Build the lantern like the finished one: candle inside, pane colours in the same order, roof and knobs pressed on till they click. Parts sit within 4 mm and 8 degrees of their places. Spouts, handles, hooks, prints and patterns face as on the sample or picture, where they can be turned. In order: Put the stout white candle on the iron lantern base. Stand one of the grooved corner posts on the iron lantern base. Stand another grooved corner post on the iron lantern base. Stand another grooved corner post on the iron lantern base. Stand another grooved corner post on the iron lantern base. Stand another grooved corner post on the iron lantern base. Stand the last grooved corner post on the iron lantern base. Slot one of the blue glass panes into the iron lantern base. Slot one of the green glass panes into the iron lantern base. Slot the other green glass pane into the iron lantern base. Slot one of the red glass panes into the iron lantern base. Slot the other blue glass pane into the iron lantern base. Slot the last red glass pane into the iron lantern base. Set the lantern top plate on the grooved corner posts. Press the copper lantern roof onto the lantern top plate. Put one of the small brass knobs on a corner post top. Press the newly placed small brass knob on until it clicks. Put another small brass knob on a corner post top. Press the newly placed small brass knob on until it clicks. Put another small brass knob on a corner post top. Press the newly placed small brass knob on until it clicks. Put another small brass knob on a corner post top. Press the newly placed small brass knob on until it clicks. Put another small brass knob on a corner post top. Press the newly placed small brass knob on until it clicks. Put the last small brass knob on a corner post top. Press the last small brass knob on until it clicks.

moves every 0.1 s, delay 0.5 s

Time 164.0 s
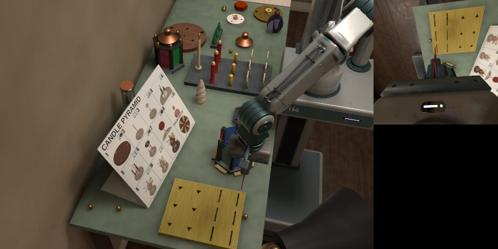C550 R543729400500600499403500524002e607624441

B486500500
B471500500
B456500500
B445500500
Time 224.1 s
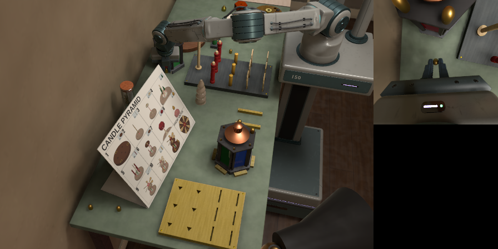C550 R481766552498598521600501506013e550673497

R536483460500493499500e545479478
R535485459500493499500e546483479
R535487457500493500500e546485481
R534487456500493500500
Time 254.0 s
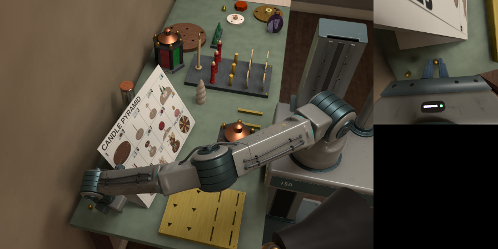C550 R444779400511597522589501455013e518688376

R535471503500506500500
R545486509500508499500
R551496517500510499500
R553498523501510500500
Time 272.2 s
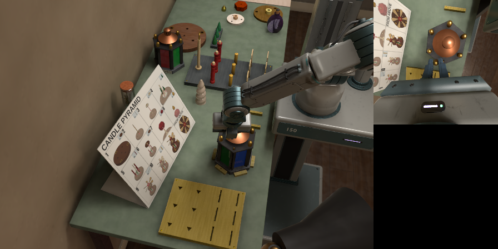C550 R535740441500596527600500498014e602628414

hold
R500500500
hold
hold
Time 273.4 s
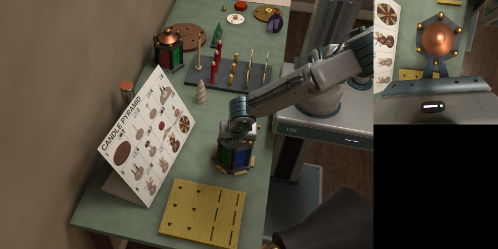C550 R540747438502596527600500495014e602630411

R500504500
R500503500
hold
hold
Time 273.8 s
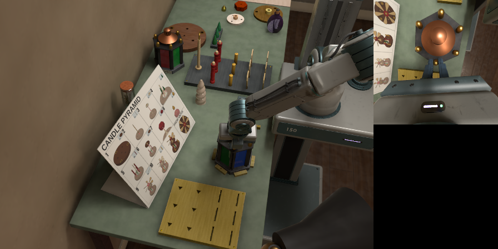C550 R540750438502596527600500495014e600631410

R500500500500500500510
R500500500500500500509
hold
hold
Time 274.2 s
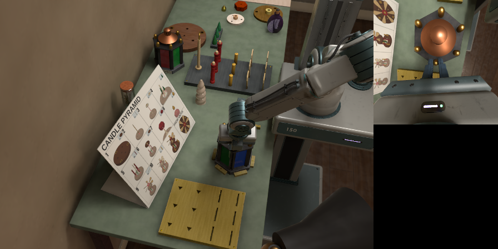C550 R540751438502596527600500495014e600632409

R500500500499500500500
R500497500494500501500
R501493500487500501500
R501490501482500501500
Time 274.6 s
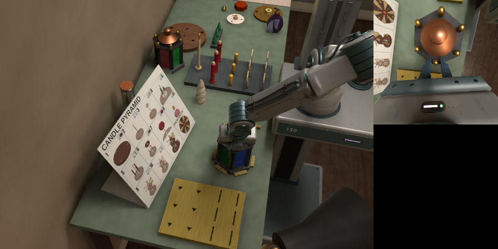C550 R540751438502596527600500495023e600632409

R500490501481500501500
R500493500487500501500
hold
hold
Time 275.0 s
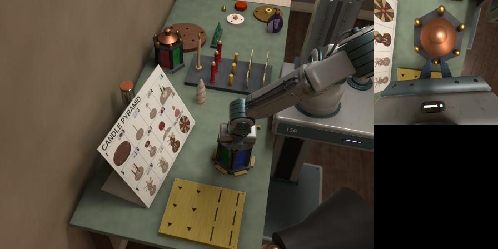C550 R540750438501598522600500495023e599630411

hold
R499500501500500500478
hold
hold
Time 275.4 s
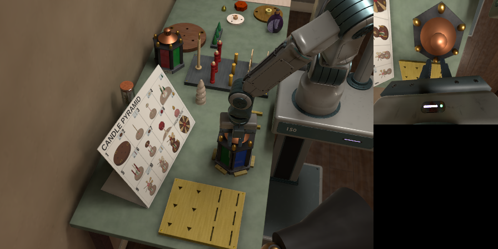C550 R540747438499600500600501495023e592618429

hold
hold
R500502500
R500505500
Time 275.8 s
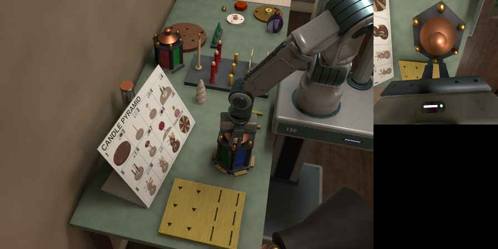C550 R540747438499600500600501495000e592618429

R500507500
R500508500
R501511499
R501513499
hold
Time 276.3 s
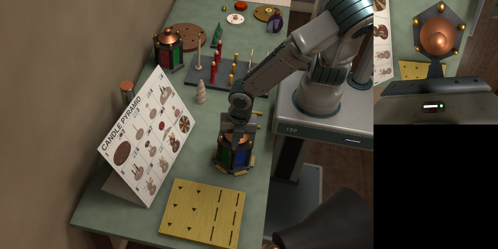C550 R540748438499600500600501495000e592618429

hold
R501502500
R501491500
R500475500500500499500
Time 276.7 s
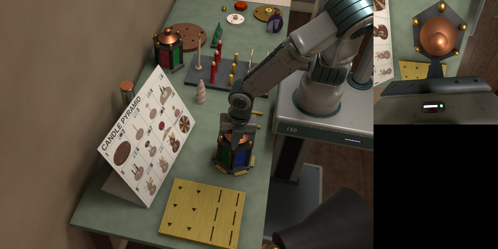C550 R540748438499600500600501495000e591618429

R501461500500500500540
R500461500500500500540
R500469499500500500540
R500479500500500499540
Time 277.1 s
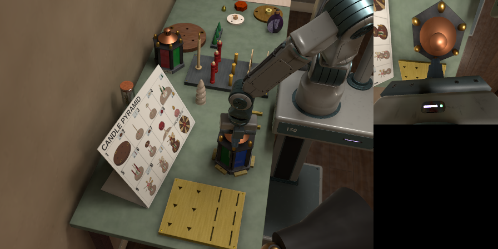C550 R540748438499600500600501495000e591618429

R500487500
R500494500
R500498500
hold
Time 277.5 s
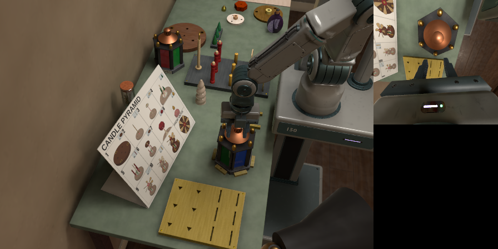C550 R540734438499600500600501495054e601613436

hold
hold
hold
hold
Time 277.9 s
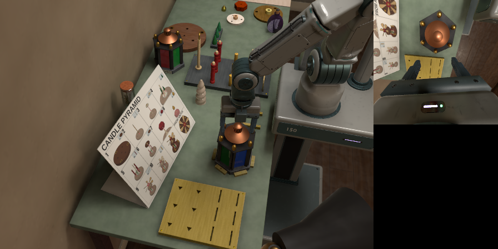C550 R540729438500600500600500495080e604610440

hold
hold
hold
hold
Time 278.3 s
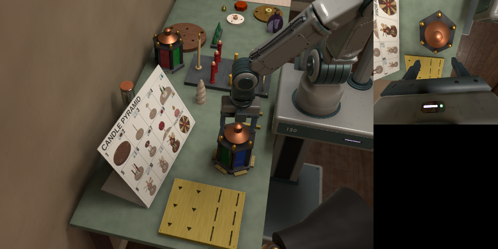C550 R540729438500600500600500495080e604610440

hold
hold
hold
hold
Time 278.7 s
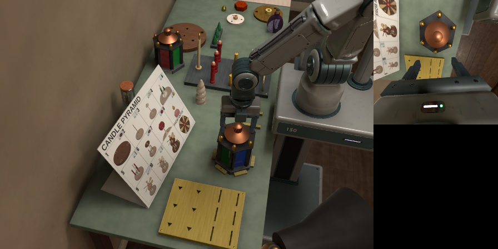C550 R540729438500600500600500495080e604610440

done
